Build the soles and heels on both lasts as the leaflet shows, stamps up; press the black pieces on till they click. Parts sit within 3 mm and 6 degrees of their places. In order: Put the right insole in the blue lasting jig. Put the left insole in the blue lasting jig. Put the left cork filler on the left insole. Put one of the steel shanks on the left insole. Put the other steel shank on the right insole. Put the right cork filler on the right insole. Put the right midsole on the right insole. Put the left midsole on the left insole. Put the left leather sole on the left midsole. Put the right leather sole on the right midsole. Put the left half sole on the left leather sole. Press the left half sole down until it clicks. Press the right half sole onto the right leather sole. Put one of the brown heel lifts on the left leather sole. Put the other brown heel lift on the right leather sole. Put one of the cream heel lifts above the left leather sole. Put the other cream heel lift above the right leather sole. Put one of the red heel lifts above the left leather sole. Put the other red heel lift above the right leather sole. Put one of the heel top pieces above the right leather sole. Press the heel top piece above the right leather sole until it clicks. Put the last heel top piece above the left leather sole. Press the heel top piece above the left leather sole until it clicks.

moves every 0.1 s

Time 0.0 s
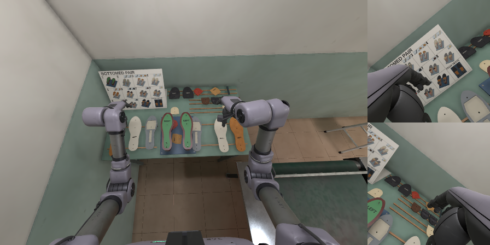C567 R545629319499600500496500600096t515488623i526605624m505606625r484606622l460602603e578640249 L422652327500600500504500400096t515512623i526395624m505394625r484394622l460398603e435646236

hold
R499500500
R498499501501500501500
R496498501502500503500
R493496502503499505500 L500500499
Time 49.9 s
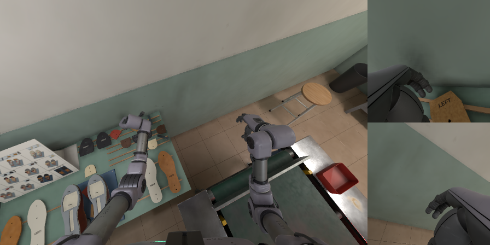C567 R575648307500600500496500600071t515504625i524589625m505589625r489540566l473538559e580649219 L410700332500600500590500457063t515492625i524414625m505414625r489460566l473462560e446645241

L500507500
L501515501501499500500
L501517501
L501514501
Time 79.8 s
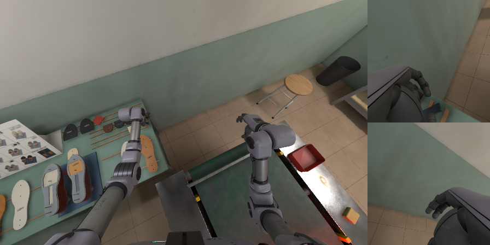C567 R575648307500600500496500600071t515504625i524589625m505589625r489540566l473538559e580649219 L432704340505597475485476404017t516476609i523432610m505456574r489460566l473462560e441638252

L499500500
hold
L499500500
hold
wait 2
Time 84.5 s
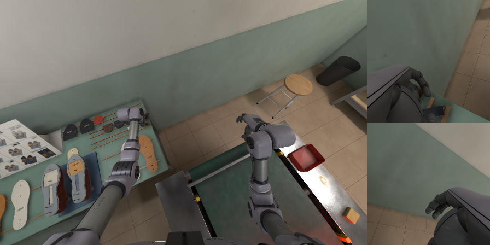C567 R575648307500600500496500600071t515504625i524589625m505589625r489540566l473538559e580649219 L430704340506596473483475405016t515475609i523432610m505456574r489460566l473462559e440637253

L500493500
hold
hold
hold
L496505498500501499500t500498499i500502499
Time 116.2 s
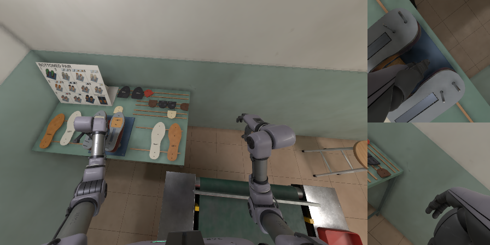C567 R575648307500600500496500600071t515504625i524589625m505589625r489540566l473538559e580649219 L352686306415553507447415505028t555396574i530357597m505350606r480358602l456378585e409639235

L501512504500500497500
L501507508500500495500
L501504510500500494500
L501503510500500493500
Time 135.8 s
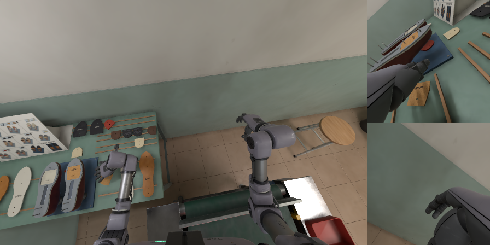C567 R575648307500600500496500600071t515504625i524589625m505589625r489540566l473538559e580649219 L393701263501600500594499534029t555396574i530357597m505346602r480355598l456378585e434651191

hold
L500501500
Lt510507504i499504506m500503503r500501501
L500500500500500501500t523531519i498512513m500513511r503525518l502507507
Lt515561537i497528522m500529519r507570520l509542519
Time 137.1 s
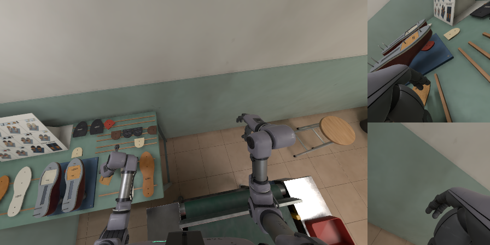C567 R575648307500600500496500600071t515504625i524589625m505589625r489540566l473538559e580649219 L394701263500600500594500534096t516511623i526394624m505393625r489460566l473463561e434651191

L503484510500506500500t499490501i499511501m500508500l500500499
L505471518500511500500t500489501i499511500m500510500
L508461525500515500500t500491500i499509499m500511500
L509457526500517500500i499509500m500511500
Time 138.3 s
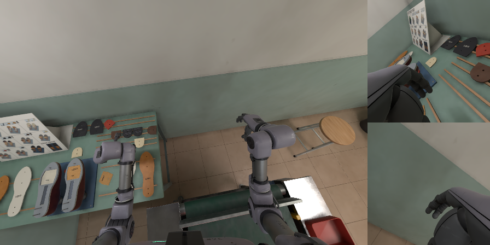C567 R575648307500600500496500600071t515504625i524589625m505589625r489540566l473538559e580649219 L398676278500600500600500500069t515499624i524415625m505415625r489460566l473462560e437652201

Lt500495500
Lt500494500
Lt500497500i500501500m500501500l500500499 B498501501
Lt500493500i500503500m500503500r500500498l500500498 B490506506
L500500499t500498500i500499500m500499500r500500499l500500499 B477513514
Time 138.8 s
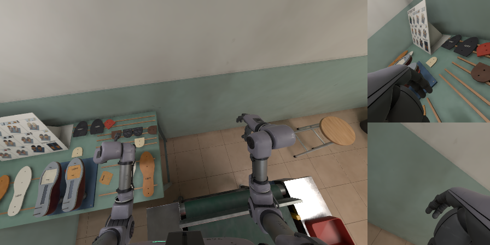C567 R575648307500600500496500600071t515504625i524589625m505589625r489540566l473538559e580649218 L398676278500600500600500500062t515493624i524416625m505416625r489460566l473463559e437652201

Li500499500m500499500 B463520521
L498500496r500500501l500500501 B454525526
B450527529
B451526528
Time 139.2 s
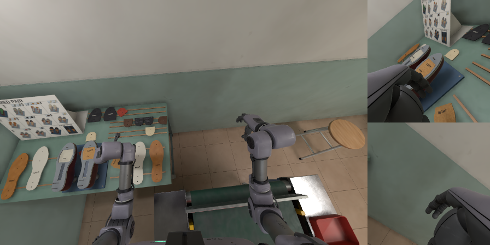C567 R575648307500600500496500600071t515504625i524589625m505589625r489540566l473538559e580649219 L398676278500600500600500500061t515491624i524416625m505415625r489460566l473463559e437652201

B459521524
B470516518
B485508509
hold
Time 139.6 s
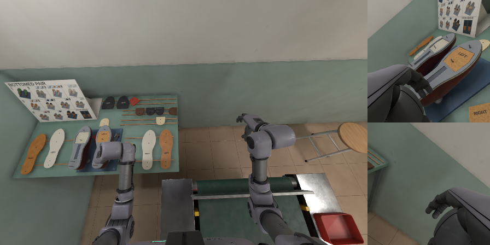C567 R575648307500600500496500600071t515504625i524589625m505589625r489540566l473538559e580649219 L398676278500600500600500500061t515491624i524416625m505415625r489460566l473463559e437652202

hold
hold
hold
hold
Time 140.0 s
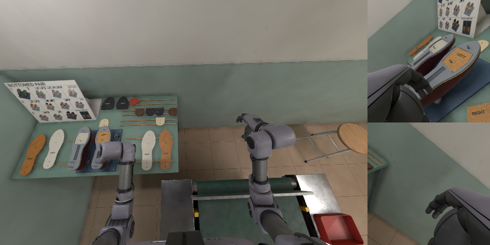C567 R575648307500600500496500600071t515504625i524589625m505589625r489540566l473538559e580649219 L398676278500600500600500500061t515492624i524416625m505415625r489460566l473463559e437652201

hold
L503505509500502500500
L506510518500504500500
L510517529500506500500
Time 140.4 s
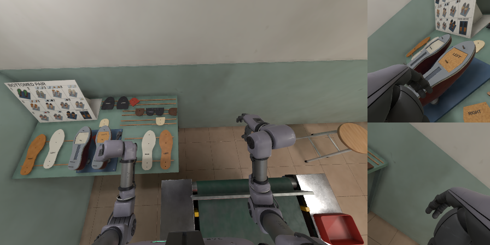C567 R575648307500600500496500600071t515504625i524589625m505589625r489540566l473538559e580649219 L399678282500600500600500498061t515492624i524416625m505415625r489460566l473463559e439652204

L513524536500509500500
L513533536500512500500
L510539530501514500500
L504538514501514500500
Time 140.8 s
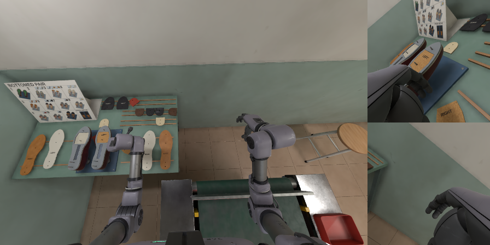C567 R575648307500600500496500600071t515504625i524589625m505589625r489540566l473538559e580649219 L404691296500600499598500482061t515492624i524416625m505415625r489460566l473463559e445652211

L499534499501513500500
L497526491501510500500
L497517490501507500500
L498508495
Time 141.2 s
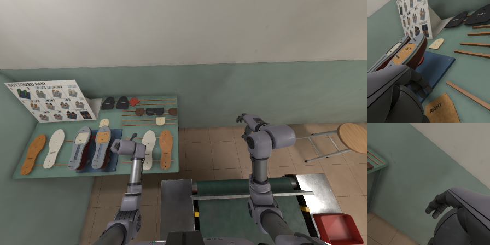C567 R575648307500600500496500600071t515504625i524589625m505589625r489540566l473538559e580649219 L404702294500600500595500467061t515492624i524416625m505415625r489460566l473463559e443653206

hold
hold
hold
hold
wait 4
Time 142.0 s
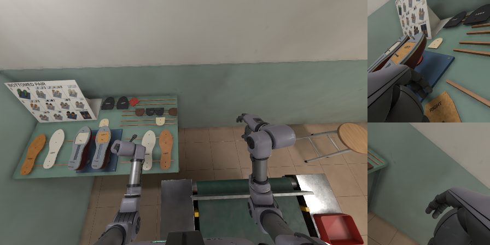C567 R575648307500600500496500600071t515504625i524589625m505589625r489540566l473538559e580649219 L404702294500600501594501467061t515492624i524416625m505415625r489460566l473463559e443653205

L500507500
L500514501
L500517500
L500515500
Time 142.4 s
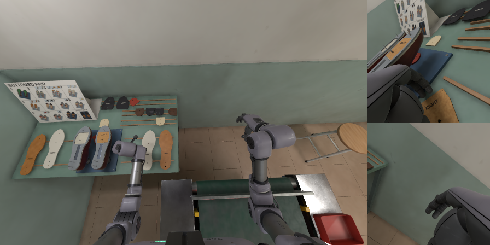C567 R575648307500600500496500600071t515504625i524589625m505589625r489540566l473538559e580649219 L404707294500600500594500467061t515492624i524416625m505415625r489460566l473463559e443653205

L500509500
hold
hold
Lt500498500
hold
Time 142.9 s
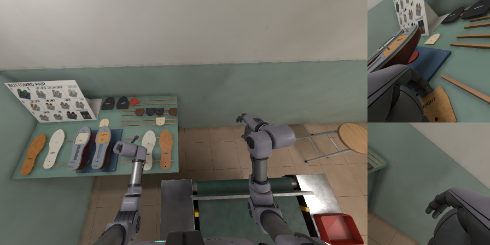C567 R575648307500600500496500600071t515504625i524589625m505589625r489540566l473538559e580649219 L403709294499600501594501467063t515493624i524415625m505415625r489460566l473463559e443653205

hold
Lt500492500i500504500m500503500r500500499l500500499
Lt500491500m500504500r500500497l500500498
hold
Lt501492500i500504500m500504500r500500497l500500498
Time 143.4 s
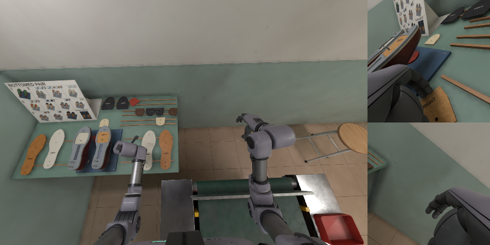C567 R575648307500600500496500600071t515504625i524589625m505589625r489540566l473538559e580649219 L403709294500600501594501467055t515487624i524417625m505417625r489460564l473463558e443653205

Lt501493500i500505500m500505500r500499498l500499498
Lt501492500r500499498
Lt501490499i500505500m500506499r500499498l500499498
Lt501489499r500499497l500500498
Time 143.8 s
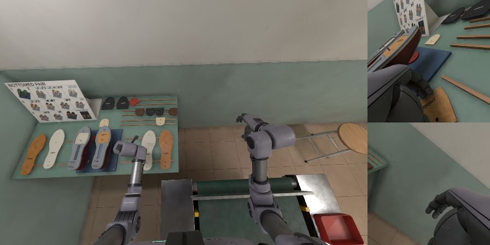C567 R575648307500600500496500600071t515504625i524589625m505589625r489540566l473538559e580649219 L403709294499600501594501467053t515487624i523420625m505418625r489459561l473462556e443653205

L501502499t501488499i500505500m500506499l500500498
hold
L501501499t501486498i500506499m500507498r500500498l500499498
Lt501485498m500508498r500499498
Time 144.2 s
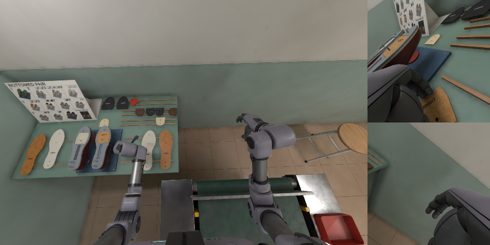C567 R575648307500600500496500600071t515504625i524589625m505589625r489540566l473538559e580649219 L404708294499600501594501467052t515486624i523420625m505418625r488458558l473461553e443653205

Lt501484497i500507499r500499498l500499498
L500500500
hold
L500499500
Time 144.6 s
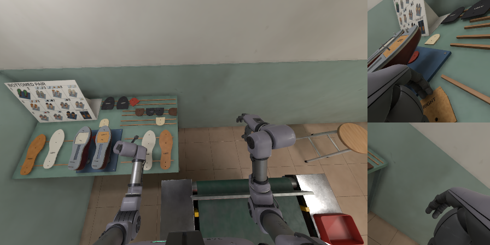C567 R575648307500600500496500600071t515504625i524589625m505589625r489540566l473538559e580649219 L404708294500600501594501467052t514486624i524420625m505418625r488457557l472460551e443653206

hold
L500496500
L500492500
L500480501
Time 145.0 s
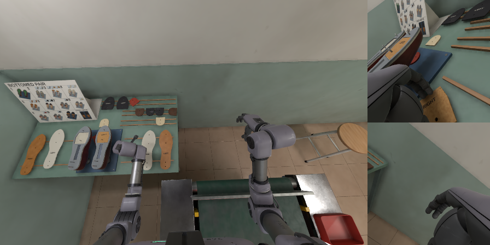C567 R575648307500600500496500600071t515504625i524589625m505589625r489540566l473538559e580649219 L404706294500600501594501467052t514486624i524420625m505418625r488457557l472460551e443653205

L500464501
L498449501500501500500
L495441501500502500500
L483444503500509500500
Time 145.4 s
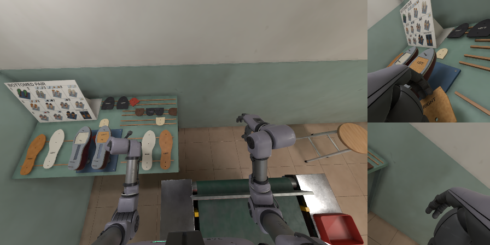C567 R575648307500600500496500600071t515504625i524589625m505589625r489540566l473538559e580649219 L402685295500600501593501464052t514486624i524420625m505418625r488457557l472460551e441653206

L467454506500518500500
L451468508500526500500
L444485509499530500500
L440496510500533500500
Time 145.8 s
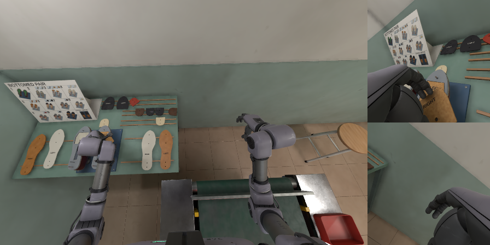C567 R575648307500600500496500600071t515504625i524589625m505589625r489540566l473538559e580649219 L382674298500600500573500432052t514486624i524420625m505418625r488457557l472460551e411645202

L439501510500534500500
L440502510500533499500
L441502510501532499500
L443501509501530499500
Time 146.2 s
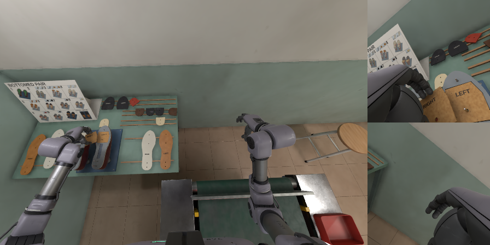C567 R575648307500600500496500600071t515504625i524589625m505589625r489540566l473538559e580649219 L358675302500600499533499406052t514486624i524420625m505417625r488457557l472460551e378620198

L447501508501527500500
L458500507502521500500
L472501505502515500500
L484501503501509500500
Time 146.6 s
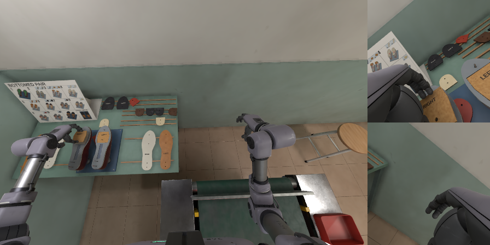C567 R575648307500600500496500600071t515504625i524589625m505589625r489540566l473538559e580649219 L342675305501600501506501400052t514486624i524420625m505418625r488457557l472460551e372611205

hold
L499500500
hold
hold
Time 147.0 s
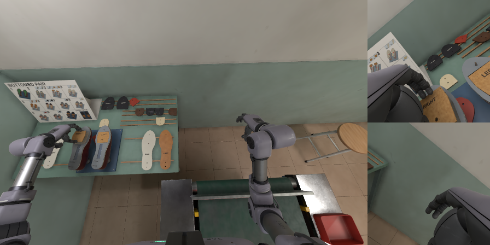C567 R575648307500600500496500600071t515504625i524589625m505589625r489540566l473538559e580649219 L341675305501600501504501400052t514486624i524420625m505418625r488457557l472460551e372611207

L500503499
L499508498501501500500
L499510497
L499509499
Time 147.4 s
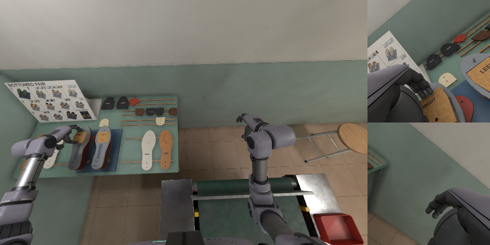C567 R575648307500600500496500600071t515504625i524589625m505589625r489540566l473538559e580649219 L341677304501600502503502400052t514486624i524420625m505418625r488457557l472460551e372612206

L500509500
L500510500
L500509500
hold
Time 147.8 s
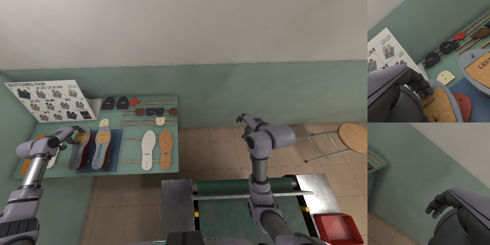C567 R575648307500600500496500600071t515504625i524589625m505589625r489540566l473538559e580649219 L341681304501600502504502400052t514486624i523420625m505418625r488457557l472460551e374615208

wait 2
Lt502484498r500500499l500499499
Lt502490499i500503500m500505499r500501502l500500501
Lt501500500i500497500m500499500r500501505l501502505
Lt501506500i501494500m500496500r500502509l500502505
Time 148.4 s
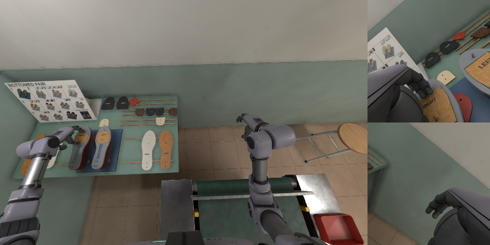C567 R575648307500600500496500600071t515504625i524589625m505589625r489540566l473538559e580649219 L341681304501600502504502400053t515486624i524419625m505417625r488458560l473462554e375615208

Lt501508500i501493500m500496500r500502507l500501505
Lt500509500i500496500r500501505l500501504
Lt500507500
hold
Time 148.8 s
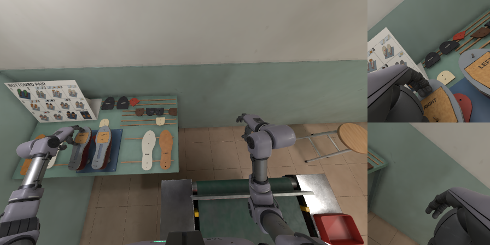C567 R575648307500600500496500600071t515504625i524589625m505589625r489540566l473538559e580649219 L341681304501600502504502400066t515495624i524413625m505413625r489460566l473463559e375615208

L500500500t500502500
L500495500t500499500
L500489500t500498500
L499480500
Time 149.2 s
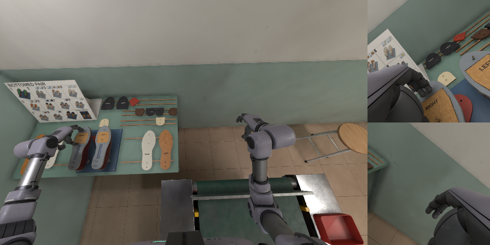C567 R575648307500600500496500600071t515504625i524589625m505589625r489540566l473538559e580649219 L341678304501600502504502400066t515494624i524413625m505413625r489460566l473463559e373614207

L500475500t500498500
L500477500
L501483500
L501491500
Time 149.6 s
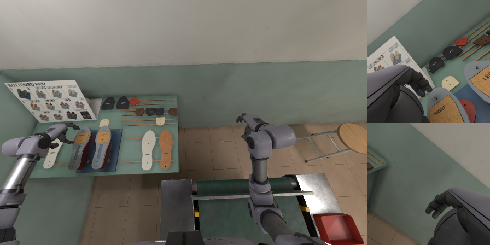C567 R575648307500600500496500600071t515504625i524589625m505589625r489540566l473538559e580649219 L341669304501600502504502400065t515493624i524413625m505413625r489460566l473463559e369606205

hold
L500500500
hold
L501499500500501500500t500501500i500499500m500498500
L509495498500504500500t500505500i500495500m500495500
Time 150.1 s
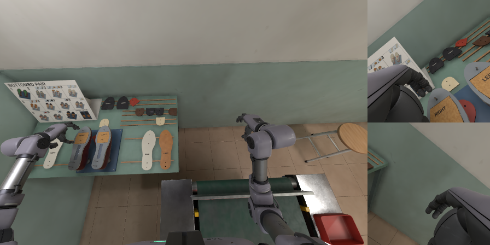C567 R575648307500600500496500600071t515504625i524589625m505589625r489540566l473538559e580649219 L342669304501600502502502400066t515493624i524413625m505412625r489460566l473463559e368605204

L521493495500509500500t500506500m500495500
L538499492500516501500i500496500
L553507489500523501500
L559514488500526500500
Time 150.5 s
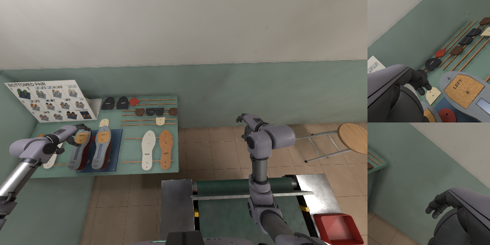C567 R575648307500600500496500600071t515504625i524589625m505589625r489540566l473538559e580649219 L356669301500600502481502402075t515499624i525408625m505408625r489460566l473463559e365598200

L560516487499526499500
L560516487499526499500
L560516487500527500500
L561516488500527500500
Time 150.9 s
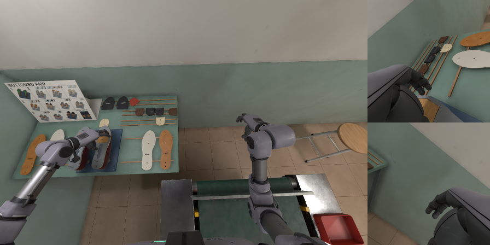C567 R575648307500600500496500600071t515504625i524589625m505589625r489540566l473538559e580649219 L384676295500600501442501419076t515499624i525408625m505408625r489460566l473463559e370607197

L561516488499527500500
L560516488499527500500
L561516488500527500500
L560516488500526500500
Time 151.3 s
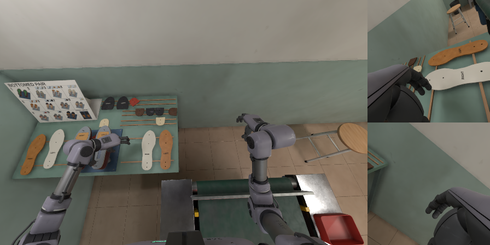C567 R575648307500600500496500600071t515504625i524589625m505589625r489540566l473538559e580649219 L409683290500600501415500447076t515499624i525408625m505408625r489460566l473463559e384627198

L560516488499526500500
L559518488499526500500
L555522489499524500500
L544528491499519500500
